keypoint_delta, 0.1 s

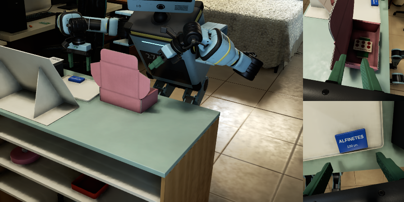R -333 657 1697, -1 100 0, -92 -1 39, 88. L 29 517 1374, -65 72 26, 50 14 85, 30. Base. Camera 726, 1 44 90, 100 -3 0

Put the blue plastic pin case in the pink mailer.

R497508494500500499500499500 L500500500 B500500500
